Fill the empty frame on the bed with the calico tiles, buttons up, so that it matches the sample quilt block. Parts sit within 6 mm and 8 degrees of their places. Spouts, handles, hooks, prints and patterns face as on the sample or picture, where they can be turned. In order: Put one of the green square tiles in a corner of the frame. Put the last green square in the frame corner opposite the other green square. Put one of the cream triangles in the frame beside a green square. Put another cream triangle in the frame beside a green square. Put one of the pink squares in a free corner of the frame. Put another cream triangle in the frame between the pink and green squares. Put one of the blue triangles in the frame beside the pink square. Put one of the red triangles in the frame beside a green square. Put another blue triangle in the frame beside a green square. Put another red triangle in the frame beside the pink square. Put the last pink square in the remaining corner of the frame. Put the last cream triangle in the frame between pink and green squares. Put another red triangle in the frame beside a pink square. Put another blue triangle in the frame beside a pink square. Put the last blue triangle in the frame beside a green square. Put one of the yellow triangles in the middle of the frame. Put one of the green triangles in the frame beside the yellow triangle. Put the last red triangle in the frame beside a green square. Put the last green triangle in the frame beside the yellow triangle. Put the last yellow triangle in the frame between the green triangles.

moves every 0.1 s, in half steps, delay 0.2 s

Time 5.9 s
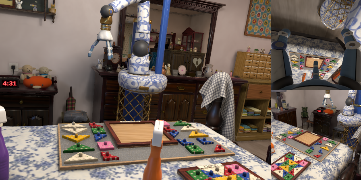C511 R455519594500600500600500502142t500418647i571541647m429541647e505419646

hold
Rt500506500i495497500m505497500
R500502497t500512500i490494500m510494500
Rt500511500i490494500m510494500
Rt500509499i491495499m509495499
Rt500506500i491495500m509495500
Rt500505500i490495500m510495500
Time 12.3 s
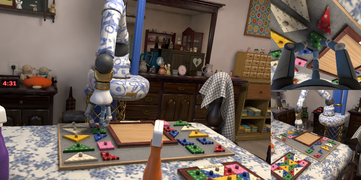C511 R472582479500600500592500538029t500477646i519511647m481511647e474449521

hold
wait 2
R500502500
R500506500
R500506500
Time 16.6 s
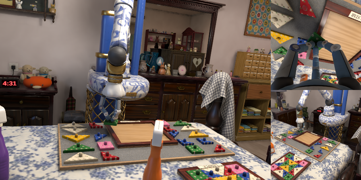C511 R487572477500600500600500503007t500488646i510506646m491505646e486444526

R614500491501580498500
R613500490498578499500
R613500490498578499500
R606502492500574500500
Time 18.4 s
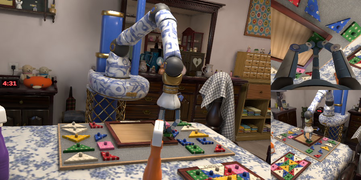C511 R539577473501600500533500406007t500488646i510506646m491505646e525459532

R494506501500486500500i492494496m508497496
R494510501500490500500
R496510502500492500500
R497510503500492500500
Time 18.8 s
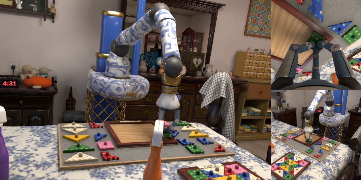C511 R538577473501600500542500409007t500488646i510506646m491505646e524459531

R499512502500492500500
R500512500
R500510500
R500510500
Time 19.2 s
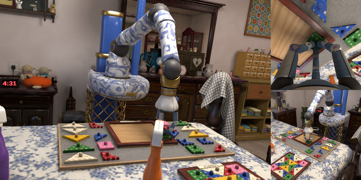C511 R538580473501600501548500412007t500488646i511506646m491505646e524460530

R501508498
R505506497
R505504497
R504502498
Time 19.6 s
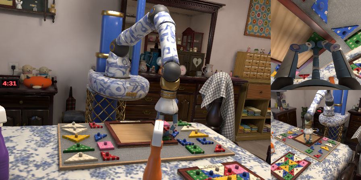C511 R538582473501600501548500412007t500488646i511506646m491505646e524461529

R503500500
hold
hold
Rt500505498i492495495
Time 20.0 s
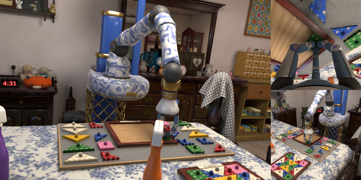C511 R539582473501600501548500412007t500488646i511506646m491505646e525462529

Rt500503499i496498498m504498498
Rt500500499i501500500m500501500
Rt500499500m499501500
Rt500498500i501501500m499501500
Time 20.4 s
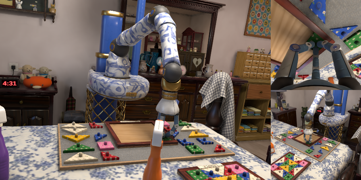C511 R539582473501600501548500412007t500488646i510506646m490505646e525462529

Rt500498500i502501500m498501500
R500500500t500497500i503502500m497502500
Rt500491500i508505500m491505500
Rt500489500i509505500m490506500
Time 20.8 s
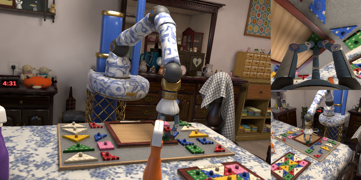C511 R539582473501600501548500412011t500486646i512507646m489506646e525462529

hold
Rt500496501m495503501
Ri502501500
Ri501501500
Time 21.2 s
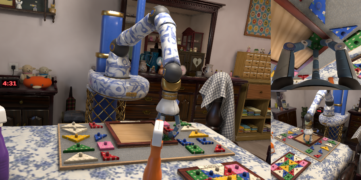C511 R539583473501600501548500412032t500475646i520512646m480511646e525462529

R500492500
R500480500
R503468500
R508462496500502500500
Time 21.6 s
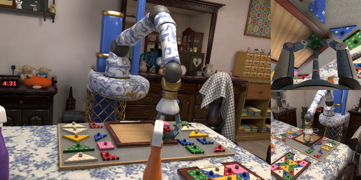C511 R539581473501600501548500412035t500474647i522513646m478513647e525462529

R524466486499506502500
R545476475499510502500
R569488464500514500500
R589496452500518500500
